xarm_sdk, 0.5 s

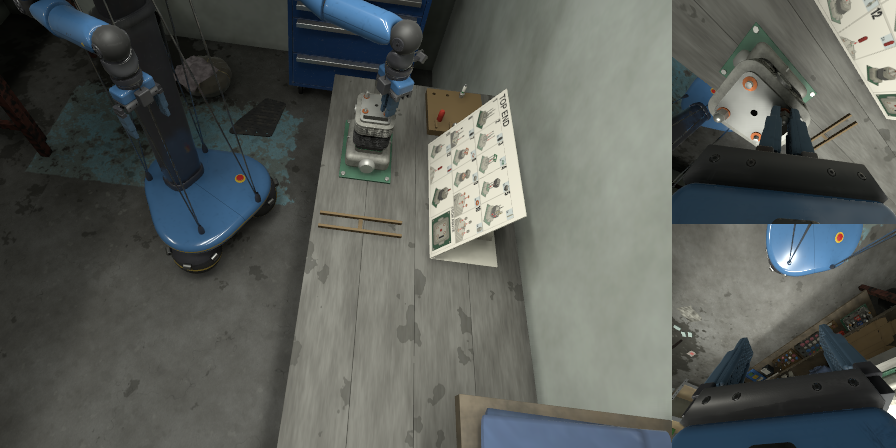R 218 -222 192, 10 0 -99, 0 100 0, 94. L 684 213 213, 0 0 -100, 91 -41 0, 13. Base. Camera 1029 -616 1046, -25 45 -86, 80 59 8
right.set_servo_cartesian([217.5, -221.7, 192.5, 180.0, 5.9, 179.9])
right.set_gripper_position(850)
left.set_servo_cartesian([683.6, 213.2, 212.8, 179.8, 0.1, 66.1])
left.set_gripper_position(118)
base.move(0.0, 0.0, 0.0)

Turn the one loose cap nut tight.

right.set_servo_cartesian([217.6, -221.8, 192.4, 180.0, 5.9, 179.9])
left.set_servo_cartesian([684.0, 213.2, 212.4, 179.9, -0.1, 11.8])
left.set_gripper_position(253)
base.move(-0.1, 0.0, 0.0)
